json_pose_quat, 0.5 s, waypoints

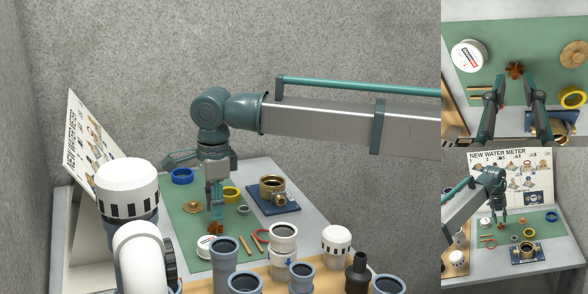R 705 -458 58, 0 0 -100, 1 -100 0, 28. Camera 924 369 594, -25 -87 -42, -96 28 -1
{"arm": {"position": [0.705, -0.458, 0.058], "rotation": [0.002, -1.000, -0.003, 0.000], "gripper": 0.028}}

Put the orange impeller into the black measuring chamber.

{"arm": {"position": [0.704, -0.458, 0.040], "rotation": [0.001, -1.000, -0.003, -0.001]}}
